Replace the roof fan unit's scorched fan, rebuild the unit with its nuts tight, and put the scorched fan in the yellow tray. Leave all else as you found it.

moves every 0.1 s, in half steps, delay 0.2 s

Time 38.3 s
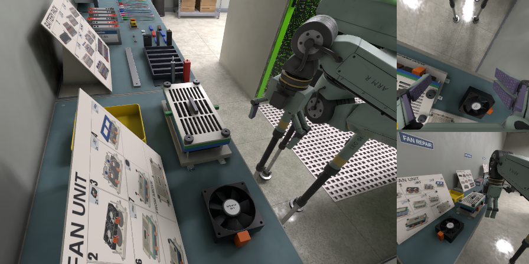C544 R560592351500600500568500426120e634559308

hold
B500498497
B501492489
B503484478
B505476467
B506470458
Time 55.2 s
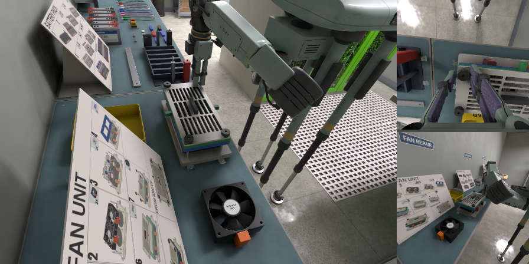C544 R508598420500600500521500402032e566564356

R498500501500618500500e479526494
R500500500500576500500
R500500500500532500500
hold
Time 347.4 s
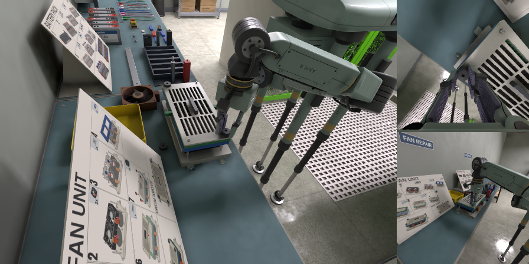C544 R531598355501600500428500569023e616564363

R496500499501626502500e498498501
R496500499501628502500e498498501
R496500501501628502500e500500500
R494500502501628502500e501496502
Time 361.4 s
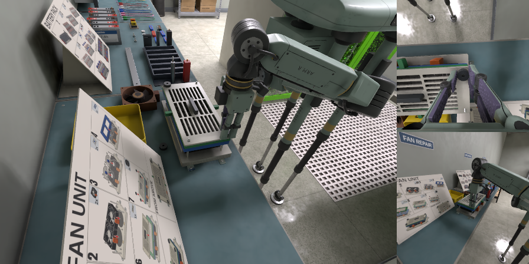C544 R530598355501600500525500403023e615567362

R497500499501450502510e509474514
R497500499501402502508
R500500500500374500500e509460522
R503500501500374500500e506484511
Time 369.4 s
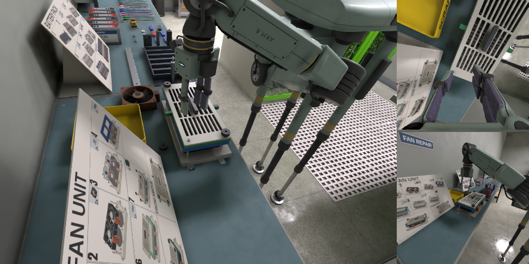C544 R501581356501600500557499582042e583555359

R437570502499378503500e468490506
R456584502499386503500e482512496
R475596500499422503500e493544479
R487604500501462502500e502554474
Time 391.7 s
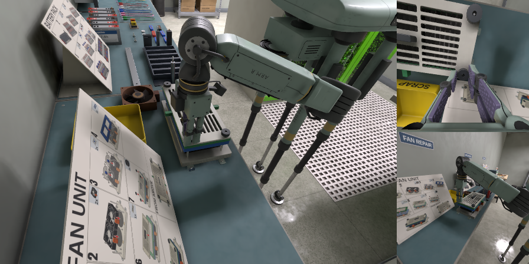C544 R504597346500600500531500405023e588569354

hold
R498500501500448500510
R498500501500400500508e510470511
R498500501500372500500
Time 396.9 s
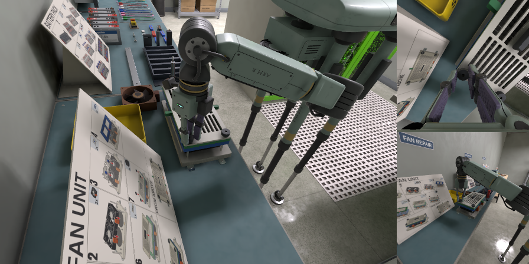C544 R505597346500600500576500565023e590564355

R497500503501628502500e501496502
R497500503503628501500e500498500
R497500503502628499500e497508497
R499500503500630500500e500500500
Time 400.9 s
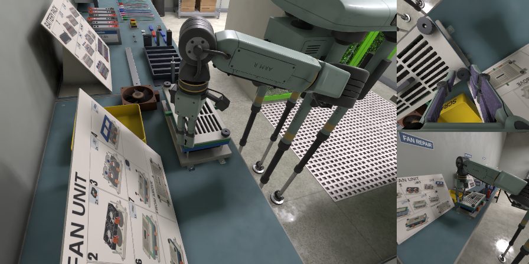C544 R504598346500600500477500403032e591558358

R500500500500550500479
R500500500500598500500
R500500500500626500500e489544480
R500500500500626500500e492526488
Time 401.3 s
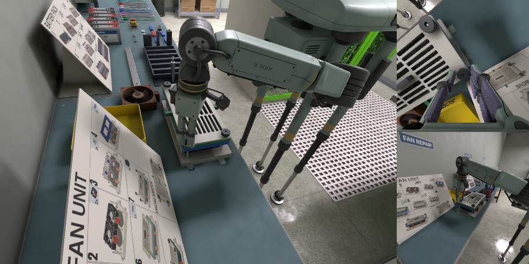C544 R504598346500600500456500410029e591561357

R499500498500626500500e496510495
R497500497500626500500e501496502
R497500497500626500500e498498501
R497500497499626503500e497504499
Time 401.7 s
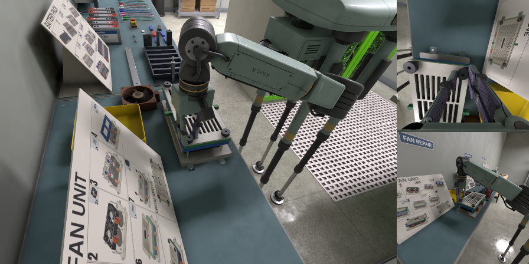C544 R505598346500600500403500477024e590564355

R495500497499626503500e500500500
R495500497499626503500e500498500
R493500498499628503500e501494502
R493500498501626502500
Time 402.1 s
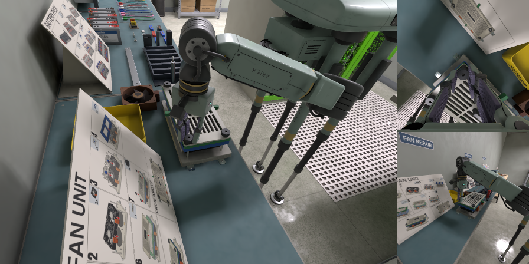C544 R505598346501600500421500561023e590564355

R494500500501628502500e498498501
R494500500501628502500e500502500
R494500502501628502500e501490504
R494500502501626502500
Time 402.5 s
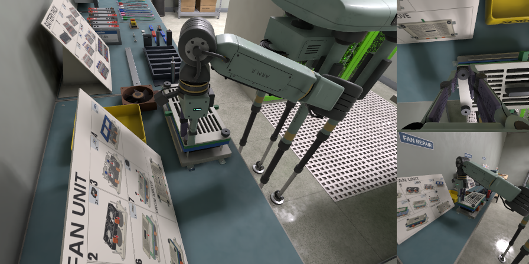C544 R505598346501600500497500600023e590564355

R494500502501630502500e500498500
R495500504501626502500e500500500
R495500504503624501500e501492504
R495500504503626501500e500500500
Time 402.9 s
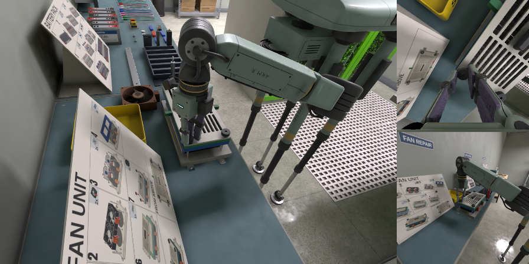C544 R505598346501600499576500565023e590564355

R497500503501626502500e499502498
R497500503500626500500e497502499
R497500505500612500500
R497500505500598500500e497504499
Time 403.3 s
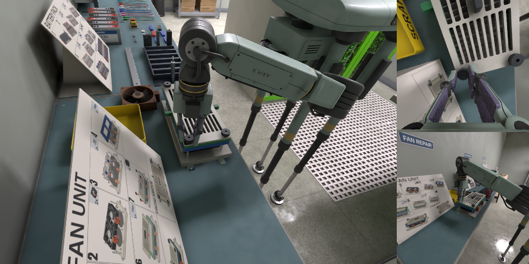C544 R504598346500600500599500483023e590564355

R499500503500574500500e504488505
R499500503500550500500
R499500503500528500500
hold
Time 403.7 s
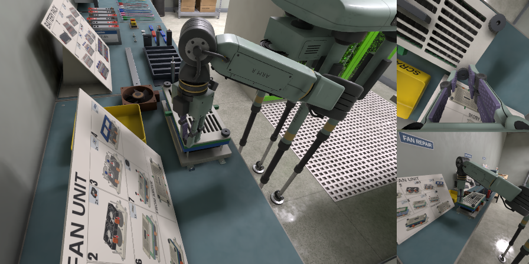C544 R504598346500600500570500429023e590564356

hold
hold
R499500503500526500500
R499500503500552500500
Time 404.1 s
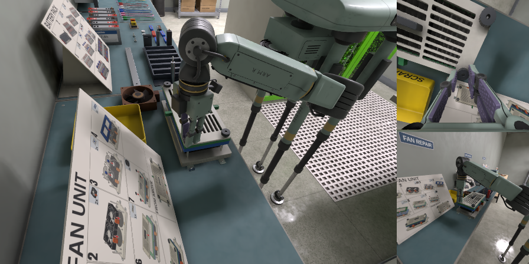C544 R504598346500600500564500423023e590564355

R499500503500566500500
R501500502500560500500
R500500500500538500500
R500500500500516500500
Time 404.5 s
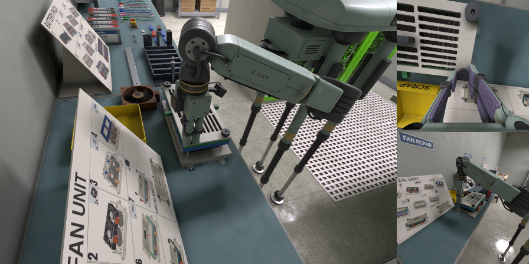C544 R504598346500600500534500406023e589568354

hold
hold
R500500500500456500510e504480507
R500500500500412500509
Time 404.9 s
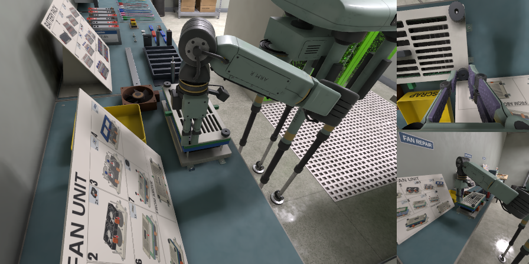C544 R504598346500600500523500403023e589569354

R500500500500386500500
R500500500500386500500
R500500500502386499500
R500498500502386499500e505480509
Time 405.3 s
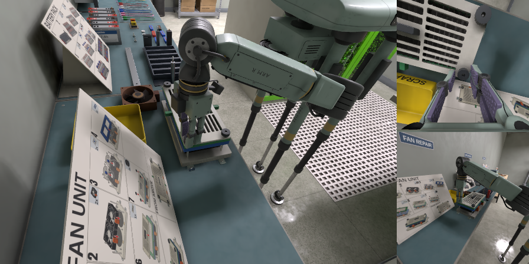C544 R504598346500600500573500432033e590562356

R500498500500384500500e504488505
R500500500500386500500e503492503
R500500500500386500500e500500500
R500500500500388500500e500500500
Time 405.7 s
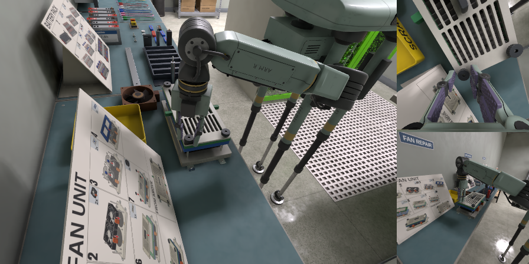C544 R504598346500600500600500505032e591559358

R500500500500388500500e499506498
R500500500500392500500
R500500500500430500500
R500500500500472500500
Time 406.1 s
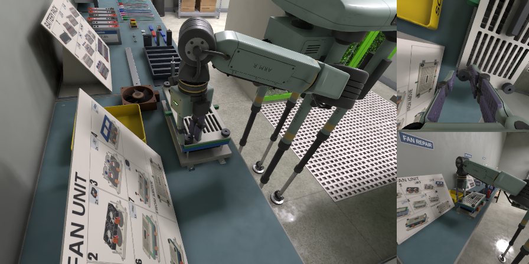C544 R504598346500600500566500575032e591559358

hold
hold
R500500500500542500480
R500500500500582500500
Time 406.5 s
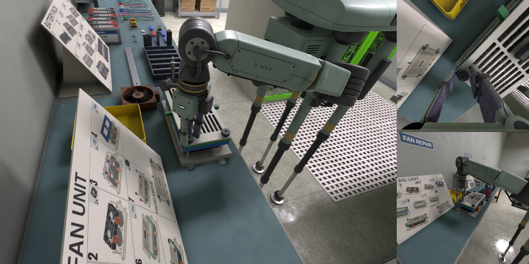C544 R504598346500600500549500587032e591558358

R500500500500600500500
R500500500500602500500
R499500498498602501500e498514494
R499500498498602501500e500500500
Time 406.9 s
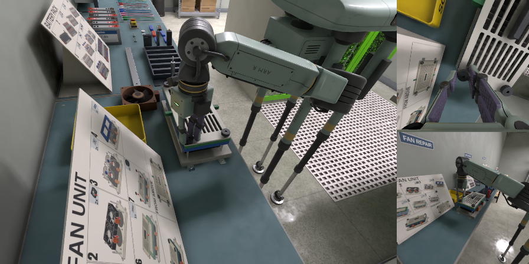C544 R504598346500600500587500550024e590564356

R497500499500600500500
R497500499500602500500e501496502
R497500499500598500500
R497500499499590503500e499504498
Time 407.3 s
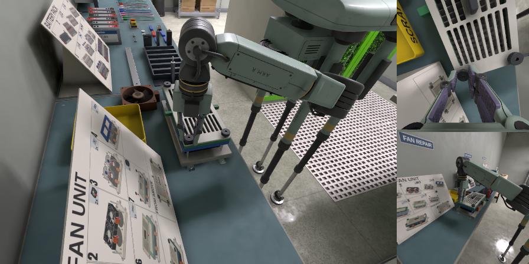C544 R505598346501600500598500481023e590565355

R497500497499570503500
R495500497499552503500e500498500
R495500497501526502500
hold
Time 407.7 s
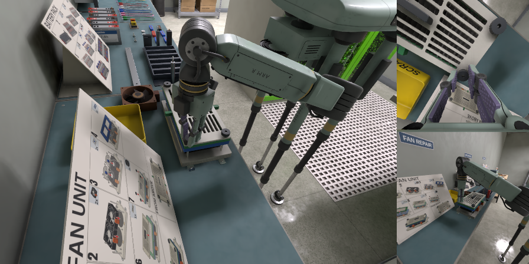C544 R505598346500600500572500431023e590566355

hold
R496500499499526503500
R496500499499552503500
R496500499499566503500
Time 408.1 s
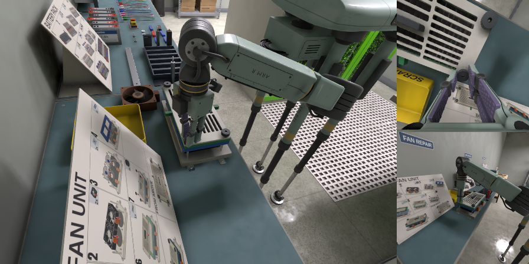C544 R505598346501600501566500425023e590566355

R496500499499562503500
R496500499501540502500
hold
hold
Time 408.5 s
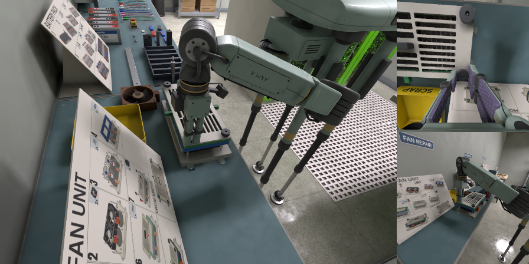C544 R505598346500600500529500404023e589569354

hold
R500500500500500500500
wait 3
R496500499498454501510e511458515
R494500500498410501509
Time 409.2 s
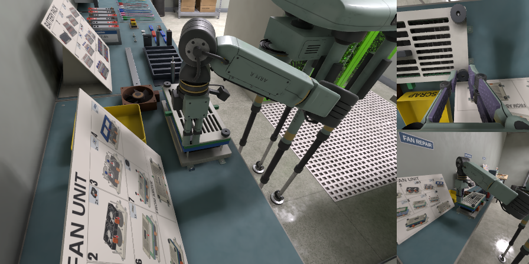C544 R505598346501600500525500403023e589569354

R496500499498386501500e511446522
R497500499501386502500e506474513
R502498499501386502500
R500500500501388502500e504488505
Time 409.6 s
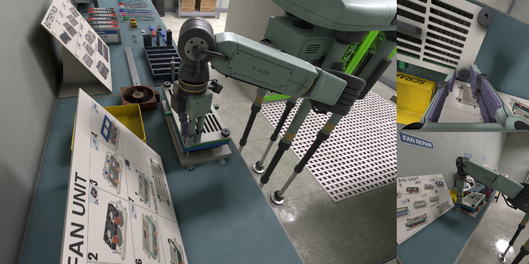C544 R504598346501600500575499434032e591560357

R500500500500386500500e499506496
R500500500500388500500
R500500500502386499500e497508497
R502498499500384500500e500500500
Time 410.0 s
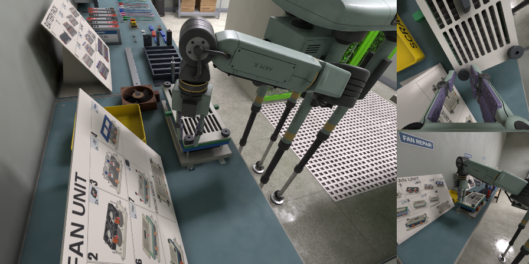C544 R504598346500600500600500507032e591559358

R500502500500384500500e499506498
R500500500500392500500e500500500
R500500500500434500500
R500500500500474500500
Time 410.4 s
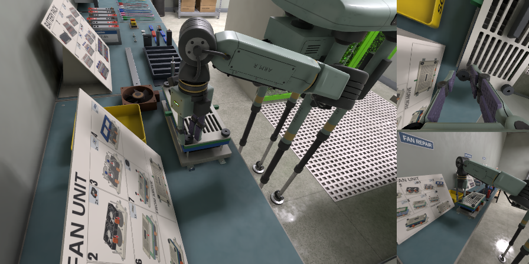C544 R504598346500600500563500577032e591560357

hold
hold
R500500500500540500480
R500500500500580500500
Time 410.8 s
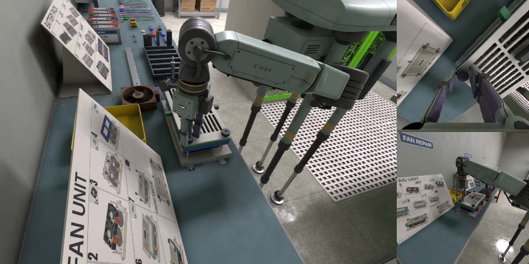C544 R504598346500600500546500589032e591559358

R500500500500600500500
R500500500500600500500e494524489
R497500499500600500500e497502499
R497500499500604500500
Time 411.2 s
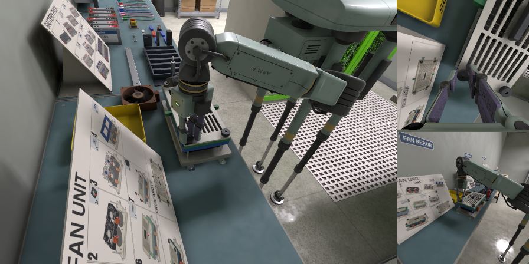C544 R504598346500600500585500553025e590564355

R497500499500604500500e501498502
R497500499500600500500e501494502
R497500497499596503500
R495500497499590503500e499504498
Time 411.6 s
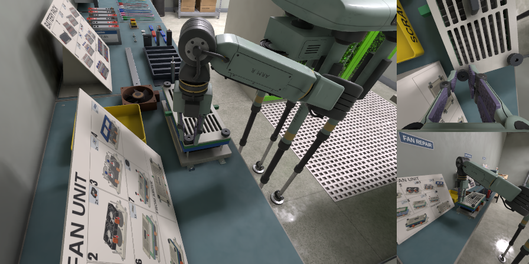C544 R505598346501600500599499483024e590564355

R495500497501570502500e504490505
R496500499500550500500
R496500499498526501500
hold
